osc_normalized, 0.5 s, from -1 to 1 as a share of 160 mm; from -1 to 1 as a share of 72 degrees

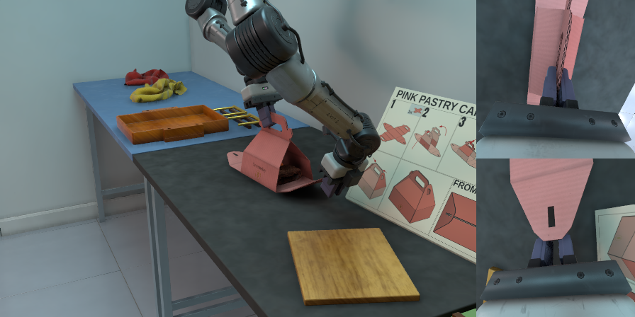R 289 -177 59, -42 27 -87, 55 84 0, 13. L 65 -26 158, 39 -26 -88, -55 -83 0, 4. Base. Camera 640 -1347 556, -43 84 -33, 90 44 -3

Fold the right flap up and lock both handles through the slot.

[-0.290, 0.196, 0.329, 0.000, 0.000, 0.000, 0.73, 0.004, 0.000, -0.094, 0.000, 0.000, 0.000, 1.00, 0.000, 0.000, 0.000]
